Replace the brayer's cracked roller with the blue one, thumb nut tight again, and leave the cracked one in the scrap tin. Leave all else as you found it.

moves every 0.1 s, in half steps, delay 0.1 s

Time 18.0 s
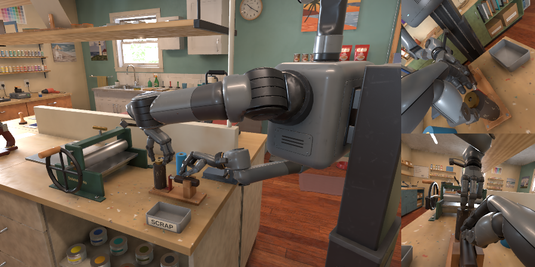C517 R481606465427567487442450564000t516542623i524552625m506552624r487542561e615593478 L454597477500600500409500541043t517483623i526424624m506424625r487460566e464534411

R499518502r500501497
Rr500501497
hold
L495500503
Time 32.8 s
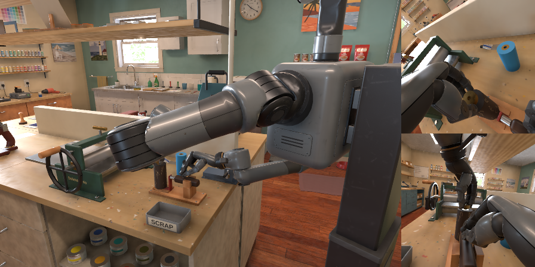C517 R481606465427567487442450564000t516541623i524550625m506551625r487541562e615593479 L454596476501600500570499428024t517473623i525432625m506434624r486457556e465547368

L501502504499386502500t504485496e511560588
L501502504498386501500t501493498i500504499m500503499e513546603
L498500506498390501500t499500500i500499500m500499500
L499502504498454501500t499501500m500498500
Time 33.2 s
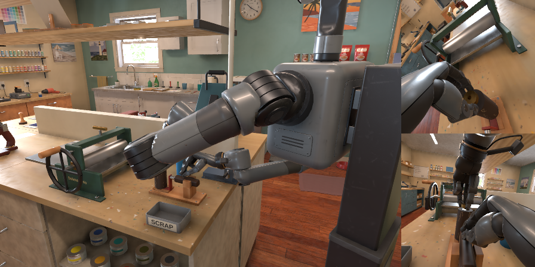C517 R481606465427567487442450564000t516541623i524550625m506551625r487541562e615593479 L454597477501600501600499503025t517475624i525432625m506434624r486457556e468558387

L499502504499542502500t500501500i500498500m500498500e487478465
L497502497500596500500t500501500i500498500m500498500
L497502495501612498500t500503500i500496500m500496500
L500502500501614498500t500506500i500495500m500493500r500502504
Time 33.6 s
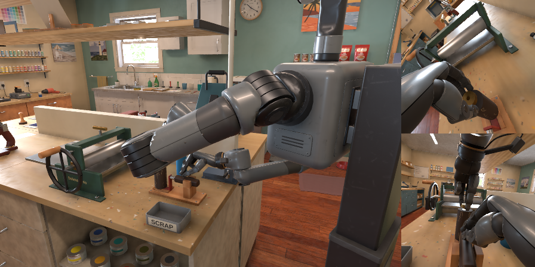C517 R481606465427567487442450564000t516541624i524550625m506551625r487541562e615593479 L454597476500600500588500453030t516476624i526429625m506430624r486457556e465550374

L499502502501612498500t500505500r500501505e490432429
L498502501502606499500m500497500r500501505
L496500499502598499500r500501506e490432476
L496502499501590498500r500501505
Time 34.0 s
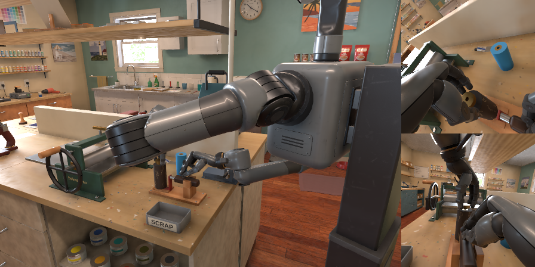C517 R481606465427567487442450564000t516541624i524550625m506551625r487541562e615593479 L455597476500600499529499404039t516481624i526425625m506425624r487459562e463537364

L493500502502584499500r500501505
L495502503502582499500
L495502503500582500500
L497500503501588498500
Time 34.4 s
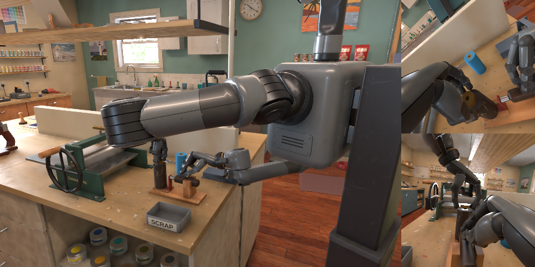C517 R481606465427567487442450564000t516541624i524550625m506551625r487541562e615593479 L454597476499600499468499405040t516481624i526425625m506425624r487460567e461532369

L497500503501594498500
L497500503501602498500
L497502503499608498500
L497500503498612499500e506508614
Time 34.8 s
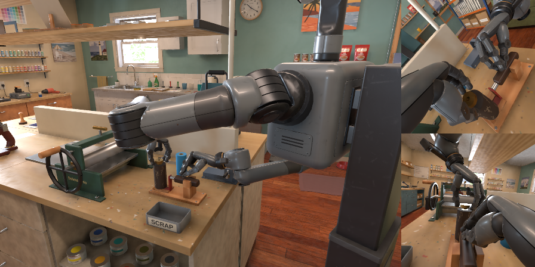C517 R481606465427567487442450564000t516541624i524550625m506551625r487541562e615593479 L454596476500600501412500452040t516481624i526425625m506425624r487460567e460537386

L497502503498614499500t500497500i500503500m500503500e514494616
L495500503498614499500t500491500i499509500m500508500
L495502503498606501500t500488500i499512500m500512500
L496502501498566501500t501497500i500502500m500501500
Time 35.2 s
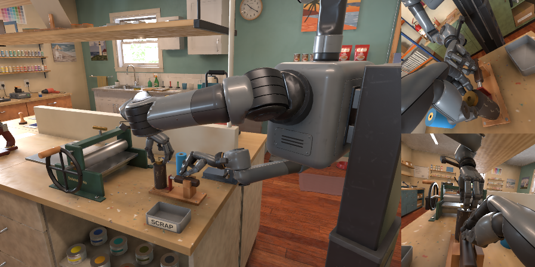C517 R481606465427567487442450564000t516541624i524550625m506551625r487541562e615593479 L454596477501600501405500532027t516475624i525432625m506432625r487460567e463537408

L498502501t501493498i500502499m500501499r500500498
L496502499498504501500t501486496i500505498m500502498r500500497e500492506
Lt501484496i499507498m500506498
Lt501483496i499509498m500507498r500500497
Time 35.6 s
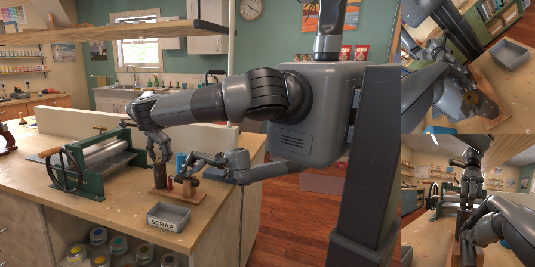C517 R481606465427567487442450564000t516541624i524550625m506551625r487541562e615593479 L454597477500600501409500542025t516473623i525432625m506433624r487459564e464536411

L498500501498492499500t502484496r500500497
L498502499500456500500i499510498
L498502499499416502500t502486497i499508498m500505499r500500497
L499502498500398500500t502488497i499507498m500503499e476500406
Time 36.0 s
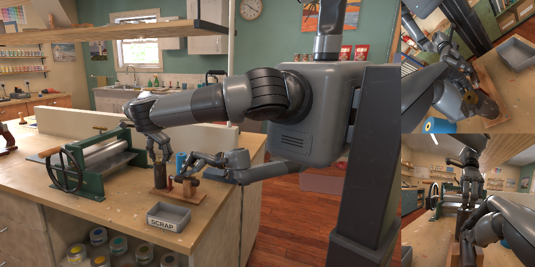C517 R481606465427567487442450564000t516541624i524550625m506551625r487541562e615593479 L454596477499600500401499511024t516473623i525432625m506434624r487459561e462537404

L501502498500394500500t503486496i499508498m500504499r500500497
L500502500500392500500t504484495r500499497
L500502500501392498500t504482495m500505498e494482395
L502502499502394499500
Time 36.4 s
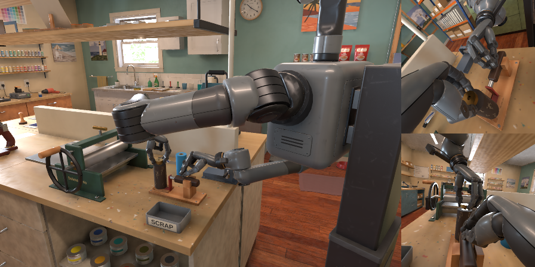C517 R481606465427567487442450564000t516541624i524550625m506551625r487541562e615593479 L454596476499600499422499437024t515474623i525433625m506434624r487459557e459534382

L502504499502398501500t504483496i499508498r500499499
L504504501500408500500
L504504501501418498500
L503504503501422498500
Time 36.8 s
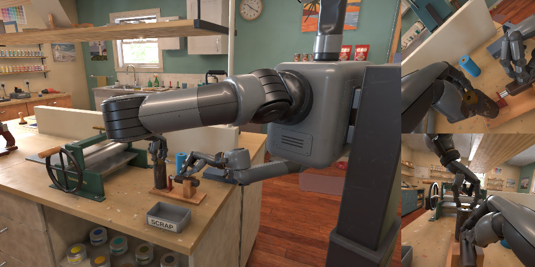C517 R481606465427567487442450564000t516541624i524550625m506551625r487541562e615593479 L454596476499600499480499402024t515473623i525433625m506434623r486458557e461529368

L505502504500422500500
L505502504502422501500
L505502504502416501500
L505502504500406500500
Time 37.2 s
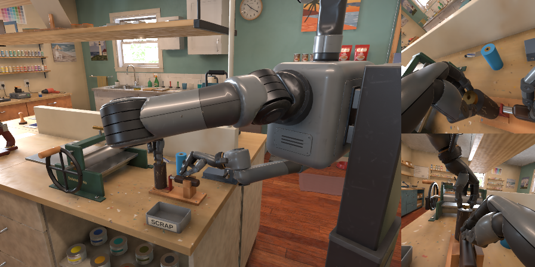C517 R481606465427567487442450564000t516541624i524550625m506551625r487541562e615593479 L454596476500600499539499408023t515473623i525432625m506434624r486458557e462533365

L503502505500396500500
L500502506502392501500
L500502506499394502500
L498502506498394501500
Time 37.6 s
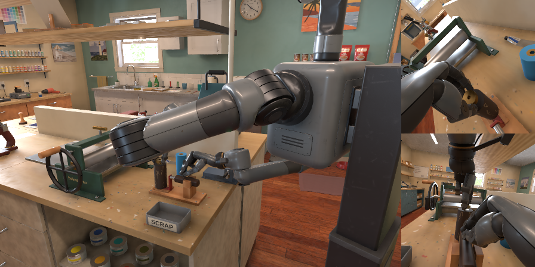C517 R481606465427567487442450564000t516541623i524550625m506551625r487541562e615593479 L454597476501600500592500461023t516473623i525432625m506434623r486458557e463547376

L496502505498396501500t503491498i499506499m500503499e517548596
L496500505499400502500t500499500i500501500m500501500
L498502506499424502500t500501500i500499500m500499500e505496572
L497502503498500499500t500501500i500498500m500498500e475440508
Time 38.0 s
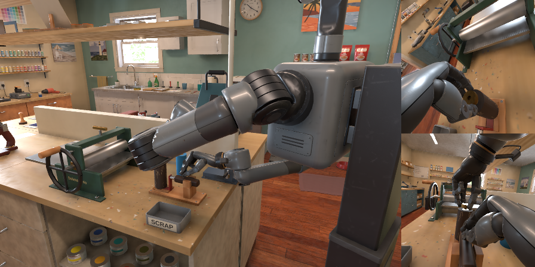C517 R481606465427567487442450564000t516541623i524550625m506551625r487541562e615593479 L455597477500600501596500529026t515475624i526431625m506433624r486458557e466553394

L496502501498572499500t501501500i500497500m500498500e466428443
R496520499 L497502495501604498500t500502500i500497500m500497500
L499502496501612498500t501506500i500495500m500493500r500501503
R497520503 L500502500502614499500i500497500m500493501r500502506
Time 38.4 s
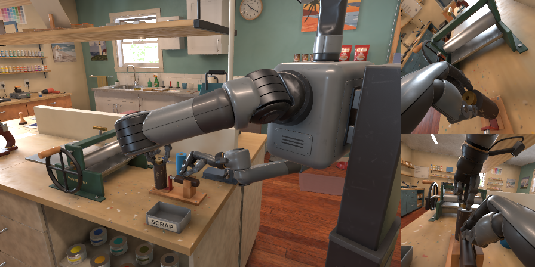C517 R481606465427567487442450564000t516541624i524550625m506551625r487541562e615593479 L454597476500600499593500464033t516477624i526428625m506429624r487458557e461540379

L499502502502612499500t501504500m500495501r500502507
L498502501502608499500m500499501r500501506
L498502499501604498500m500501500r500500504
L496500501502592499500r500500503
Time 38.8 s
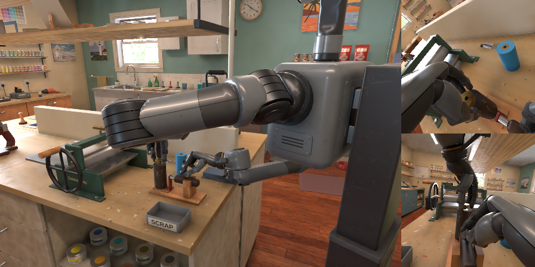C517 R481606465427567487442450564000t516541624i524550625m506551625r487541562e615593479 L455597476500600499539499408039t516481624i526426625m506425625r487460565e461530366

L493500502502580499500
L494502500501574498500
L495500503500572500500
L497502503500572500500
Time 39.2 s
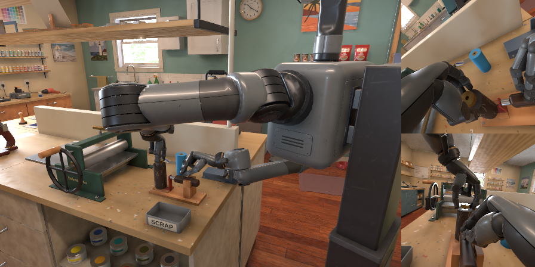C517 R481606465427567487442450564000t516541624i524550625m506551625r487541562e615593479 L454596476499600499477499403039t516481624i526426625m506425625r487460566e460524369

L498502501501572498500e493508542
L498502501501584498500
L498500501501602498500
L497502503501612498500e499532593
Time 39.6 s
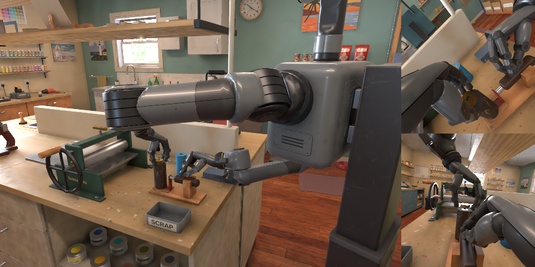C517 R481606465427567487442450564000t516541624i524550625m506551625r487541562e615593479 L454596476499600500428500431039t516481624i526426625m506425625r487460566e459528380

L495502503499612498500
L495502503498612499500
L497502503498612499500t500499500i500502500m500501500e524510610
L498502501498612501500t500493500i499507500m500507500
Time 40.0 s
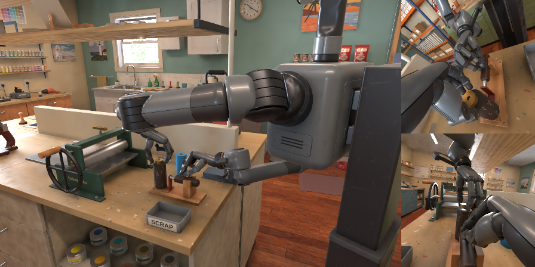C517 R481606465427567487442450564000t516541624i524550625m506551625r487541562e615593479 L454596477501600501400501507039t516481624i526426625m506425625r487460566e461532403

L496500501498612501500t500488500i499512500m500512500
L496502501498580501500t500497500i500502500m500501500
L496502501498534501500t501492499i500504499m500502499r500500499
Lt501487496i500506498m500503498r500500497
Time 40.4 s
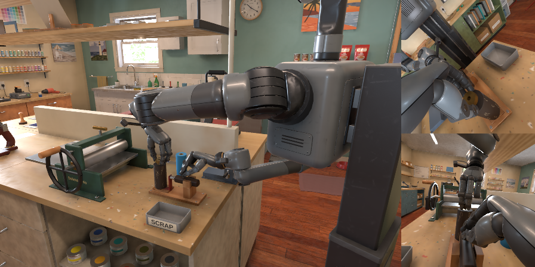C517 R481606465427567487442450564000t516541624i524550625m506551625r487541562e615593479 L454596477501600501419500559028t517475624i525432625m506431625r487460566e465533414

Lt501483495i499508497m500507497
Lt501485496r500500497
L498502501499468502500t501485496i499510498m500506498r500500497e491494481
L498502499499422502500t501489498i499508499m500504500r500500497
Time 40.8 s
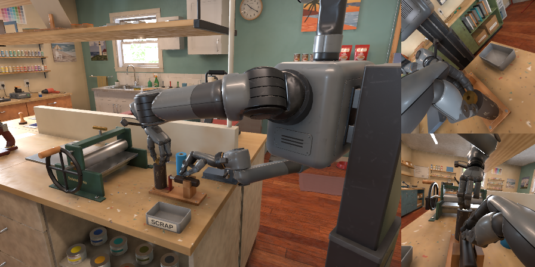C517 R481606465427567487442450564000t516541624i524550625m506551625r487541562e615593479 L454596477500600500414500552024t516473623i525433624m506433623r487460563e464532413

L499502498500396500500t502488497m500504499r500500497
L499504498501388498500t502485497i499508498m500505499r500500497e473498408
L500504500500388500500t503483495i499509497m500506498
L499504502500388500500r500499498e484478390
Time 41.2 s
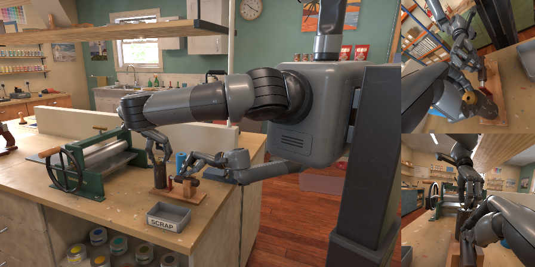C517 R481606465427567487442450564000t516541624i524550625m506551625r487541562e615592479 L454596476499600499403499475024t515474623i525434625m506434624r487460559e459531394

L500504500502388501500r500499498
L500504500500388500500
L500504500501400498500
L499504502502416499500i499508498r500499499
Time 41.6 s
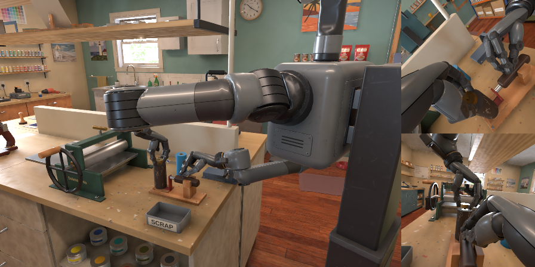C517 R481606465427567487442450564000t516541624i524550625m506551625r487541562e615593479 L454596476500600499451499413023t515474623i525434624m506434624r487459557e459525375

L499504502502426501500
L501504502500430500500
L501504502500430500500
L503504503500430500500
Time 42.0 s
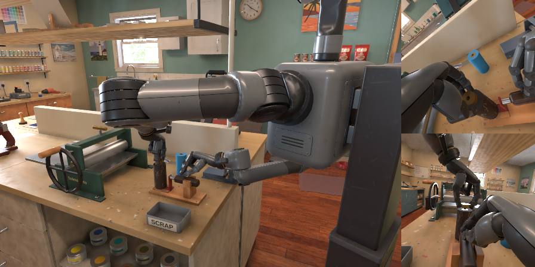C517 R481606465427567487442450564000t516541624i524550625m506551625r487541562e615593479 L454596476500600499510499400023t515473623i525433624m506434624r487458556e460522368

L503504503499424502500
L501504502499410502500
L501504504500400500500
L501502504500394500500t505484496i499509498r500499500
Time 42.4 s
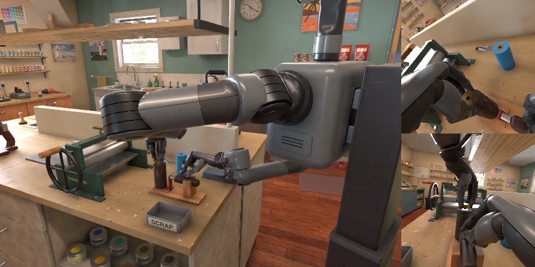C517 R481606465427567487442450564000t516541624i524550625m506551625r487541562e615593479 L454596476501600500570499429023t515473623i525433624m506433624r487458556e461531369

L501502504499390502500
L498504506499388504500e503554594
L498502506498386501500t502489498i499506499m500504499
L499502504498386501500t500497500i500501500m500501500e518544602
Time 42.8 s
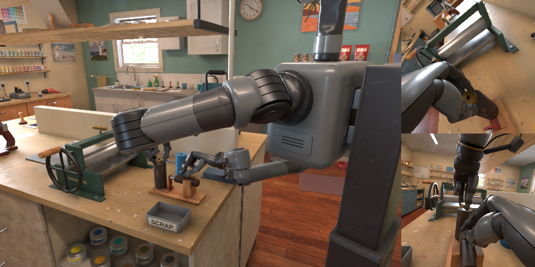C517 R481606465427567487442450564000t516541624i524550625m506551625r487541562e615593479 L454596477501600501600500494024t516473623i525433625m506434624r486457556e461542386

L497504503498416501500t499500500i500499500m500499500e511514580
L499504504498500501500t500501500i500499500m500498500
L500502500498574499500t500502500i500498500m500498500
L497502495498606499500t500502500i500497500m500498500
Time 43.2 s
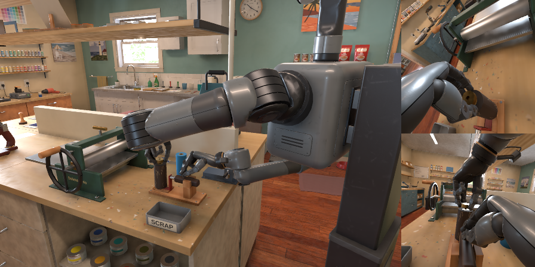C517 R481606465427567487442450564000t516541624i524550625m506551625r487541562e615593479 L455597477500600500600500503028t516475624i526431625m506431624r486457556e461541389

L497502497501612498500t500506500i501494500m500494500r500501502
L499502502501614498500t501505500m500494500r500502506
L499502502502612499500i500497500m500496500r500503507
L498500499502606499500m500499500r500502507e504444441
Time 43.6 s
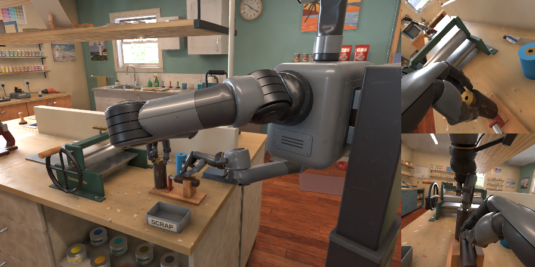C517 R481606465427567487442450564000t516541624i524550625m506551625r487541562e615593479 L455597477500600499569499428039t516480624i526425625m506425624r487459561e460532370

L496500499502598499500
L494500500502586499500r500500503
L493502502501576498500
L493502502500570500500
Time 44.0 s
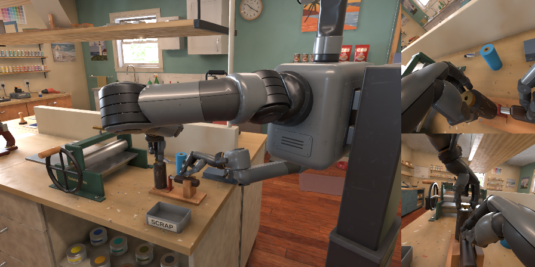C517 R481606465427567487442450564000t516541624i524550625m506551625r487541562e615594479 L455597476500600499511499401039t517481624i526425625m506425624r487460566e460522367

L494502500500568500500
L496502501501568498500
L498500501501570498500e493504540
L499502502500578500500
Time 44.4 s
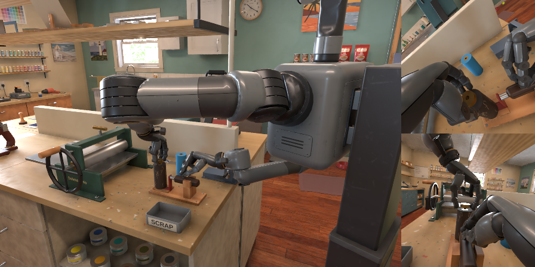C517 R481606465427567487442450564000t516541624i524550625m506551625r487541562e615593479 L454597476500600500461500408039t517481624i526425625m506425624r487460566e459521373

L497500503500594500500
L498504501499608498500
L497502503499612498500e504534605
L497502503499614498500
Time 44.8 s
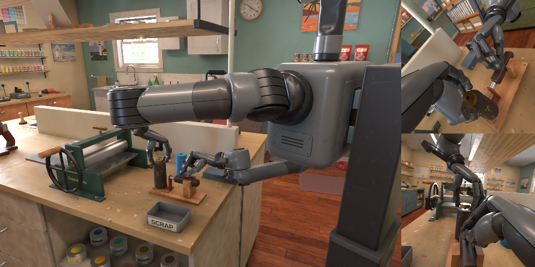C517 R481606465427567487442450564000t516541624i524550625m506551625r487541562e615593479 L454596476500600501408500460039t517481624i526425625m506425624r487460566e459528390

L497502503498614499500
L498502501498612501500t500495500i499506499m500505500e526510602
L496500501499612502500t500489500i499512499m500510500
L494500500498592501500t500489500i499511500m500512500
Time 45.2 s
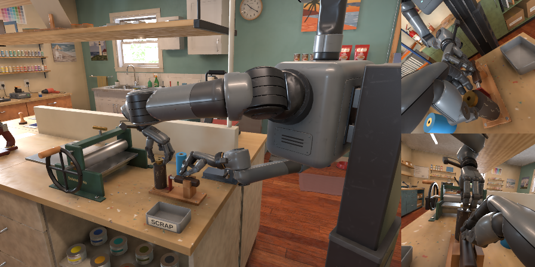C517 R481606465427567487442450564000t516541624i524550625m506551625r487541562e615593478 L454596477501600502409500541030t517477624i526431624m506429624r487460566e463531411

L496502501498548501500t500498499i500501500m500500499
Lt501493498i500501499m500499499r500500498
Lt501487496i500504498m500501498r500500497
hold
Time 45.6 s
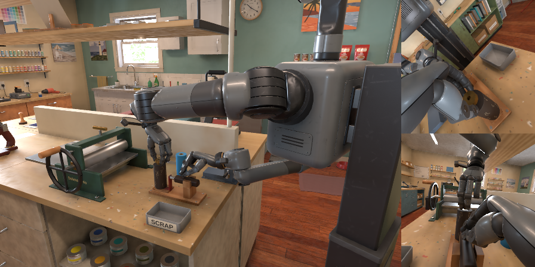C517 R481606465427567487442450564000t516541624i524550625m506551625r487541562e615593479 L454596476500600501420500560026t517475623i525432624m506432624r487460565e465531415

L498502501498478501500t501487497i500506499m500503499r500500497e495492495
L498502499499436502500t501487497i500507498m500503499r500500497
L499502498500402500500t502484496i499509498m500506499
L499502498500390500500i499509498r500500497e472492407
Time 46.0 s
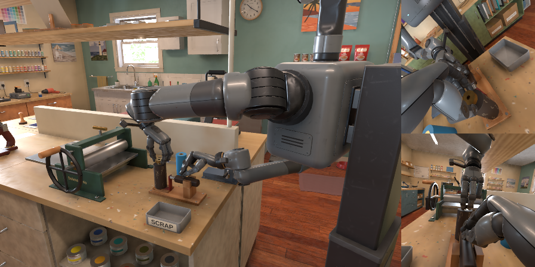C517 R481606465427567487442450564000t516541624i524550625m506551625r487541562e615593479 L454596477499600500403499522024t515474623i525433624m506433623r487460561e462531407

L499502498500388500500
L500504500500386500500t504484496r500499497
L502504501501386498500e490472392
L500504500502390499500
